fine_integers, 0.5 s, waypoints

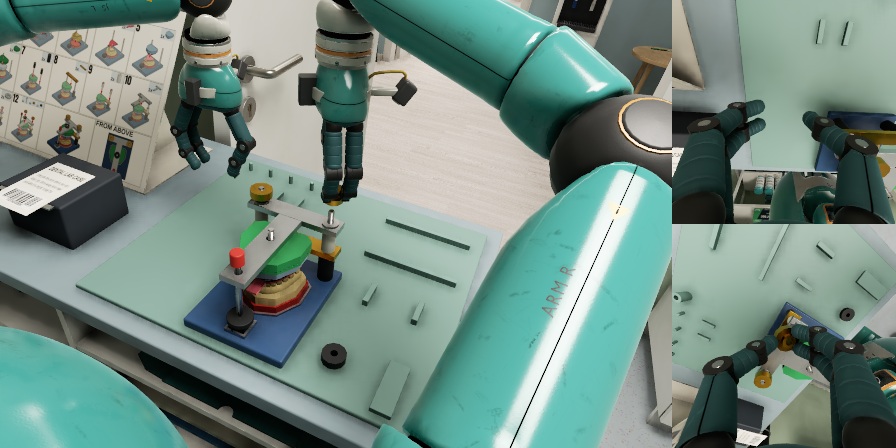R 486 -40 160, -2 -3 -100, -82 -57 4, 15, tips 0 -15 144, 12 16 146, -12 18 146. L 521 163 111, 0 0 -100, 0 -100 0, 41, tips 0 30 146, 12 -29 146, -12 -29 147. Base. Camera 24 -224 467, 75 29 -60, 41 -91 8
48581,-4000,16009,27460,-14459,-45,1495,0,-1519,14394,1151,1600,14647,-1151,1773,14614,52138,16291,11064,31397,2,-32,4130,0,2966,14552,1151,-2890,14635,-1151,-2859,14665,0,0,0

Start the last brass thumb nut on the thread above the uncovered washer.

46934,-4833,16060,27592,-14113,-151,25,0,-919,14194,1151,699,14347,-1152,872,14314,52159,16294,11080,31400,2,-24,4139,0,3046,14542,1152,-2848,14707,-1151,-2870,14658,-14,4,0
